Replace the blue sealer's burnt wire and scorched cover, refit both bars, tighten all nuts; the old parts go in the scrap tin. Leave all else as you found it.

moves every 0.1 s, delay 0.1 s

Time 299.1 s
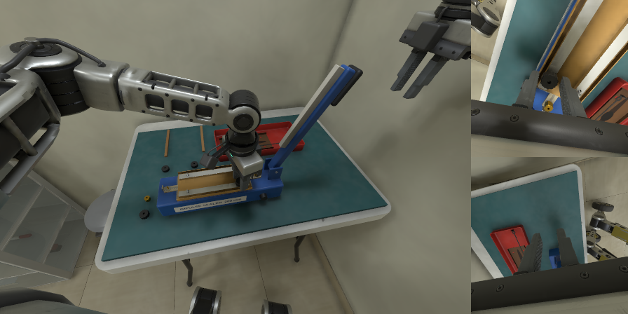C547 R587550342500600500520500402024e604505272 L501603321500600500441500581033e431531316 E509547

L500500500501443500500
L500500499500443500500e501500500
L500500500500443500500
L500500500500443500500e501497500
L500500500500443500500
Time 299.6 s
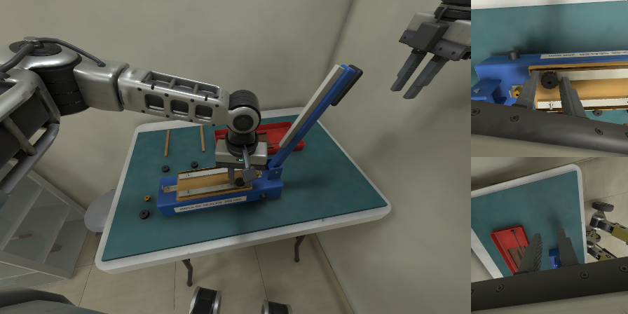C547 R587550342500600500519500402024e604505272 L501603321500600500401500487033e431531316 E509547

L500499500500443500500
L500500500500443500500
L500500500500443500500e500499500
L500500500500443500500
L500500500500443500500
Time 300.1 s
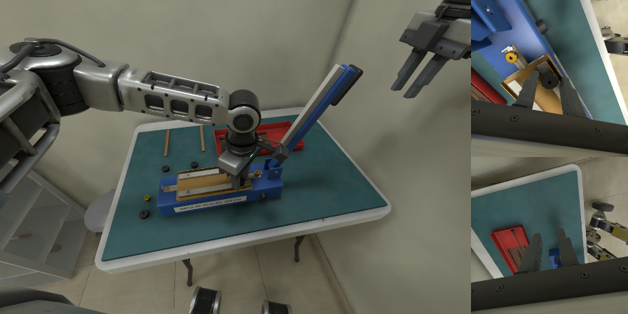C547 R587550342500600500520500402024e604505272 L501603321500600500464500407033e431531316 E509547

L500500500500443500500e501499500
L500500500500443500500
L500500500500443500500
L500500500500443500500
L500500500500443500500e500499500
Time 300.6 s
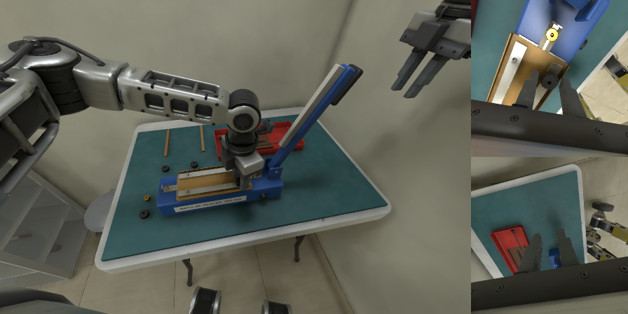C547 R587549342500600500519500402024e604505272 L501603321500600500564500423033e431532316 E509547

L500500500500443500500
L500500500500443500500
L500500500500443500500e501499500
L500500500500447500500
L500500500500467500500
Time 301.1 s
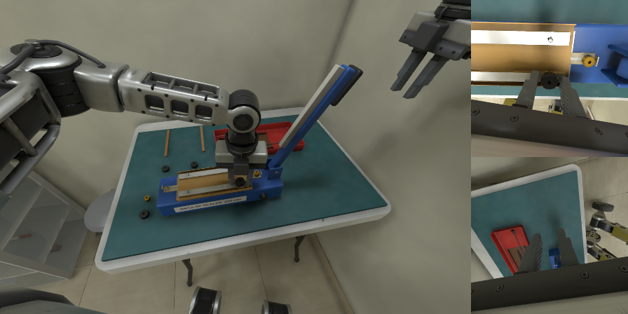C547 R587550342500600500520500402024e604505272 L501603321500600500600500509033e431531316 E509547

L500500500500488500500
hold
hold
L500500500500501500467
hold
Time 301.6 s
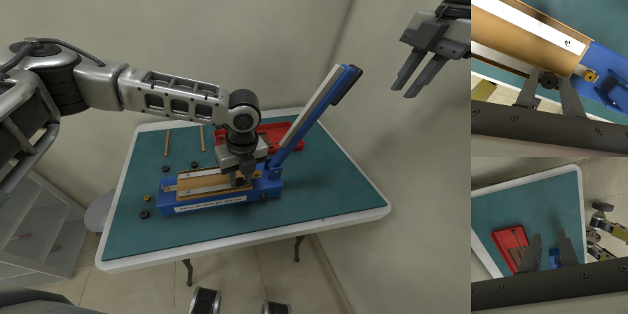C547 R587549342500600500520500402024e604505272 L501603321500600500592500538033e431531316 E509547

hold
hold
L500500500500504500500
L500500500500524499500
L500500500500545499500
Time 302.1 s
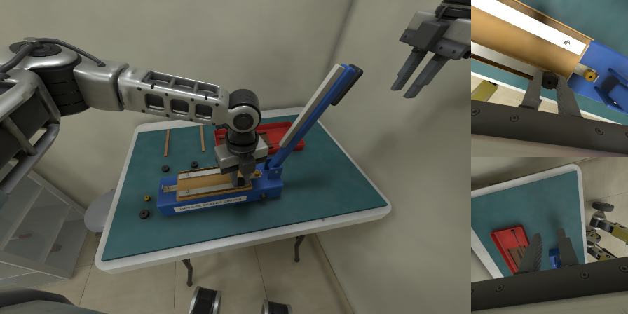C547 R587549342500600500520500402024e604505272 L501603321500600500595500531023e431532316 E509547

L500500500500555500500e500498500
L500500500501556500500
L500500500500557500500
L500500500500557500500e501498500
L500500500500557500500
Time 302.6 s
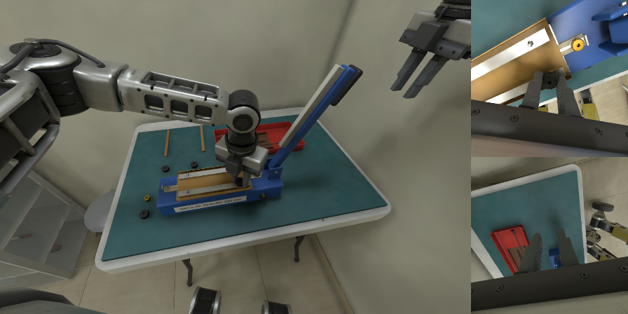C547 R587550342500600500520500402024e604505272 L501603321500600500576500435023e431531316 E509547

L500500500500557500500
L500500500500557500500
L500500500500557500500e500498500
L500500500500557500500
L500500500500557500500
